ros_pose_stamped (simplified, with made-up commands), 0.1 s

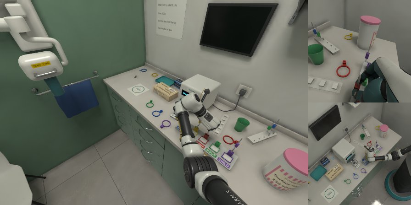R 526 -347 122, 28 -37 -89, -78 -63 2, 2, tips 15 35 124, 16 58 126, 7 45 62, -10 42 56, -22 41 51. Base. Camera 78 -5 669, 77 -2 -64, -3 -100 0
pose: {position: {x: 0.5256, y: -0.3474, z: 0.1219}, orientation: {x: 0.877, y: -0.418, z: 0.210, w: 0.109}}
gripper: {position: 0.0016}
thumb: {thumb_x: 0.0152, thumb_y: 0.0349, thumb_z: 0.1243}
index: {index_x: 0.0161, index_y: 0.0578, index_z: 0.1256}
middle: {middle_x: 0.0065, middle_y: 0.0450, middle_z: 0.0623}
ring: {ring_x: -0.0098, ring_y: 0.0423, ring_z: 0.0561}
little: {little_x: -0.0218, little_y: 0.0415, little_z: 0.0509}
base: {forward: 0.0000, left: 0.0000, turn_left: 0.000}

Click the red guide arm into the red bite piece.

pose: {position: {x: 0.5259, y: -0.3476, z: 0.1213}, orientation: {x: 0.876, y: -0.420, z: 0.211, w: 0.108}}
gripper: {position: 0.0000}
thumb: {thumb_x: 0.0169, thumb_y: 0.0462, thumb_z: 0.1210}
index: {index_x: 0.0179, index_y: 0.0461, index_z: 0.1217}
middle: {middle_x: 0.0065, middle_y: 0.0450, middle_z: 0.0622}
ring: {ring_x: -0.0106, ring_y: 0.0422, ring_z: 0.0556}
little: {little_x: -0.0215, little_y: 0.0415, little_z: 0.0509}
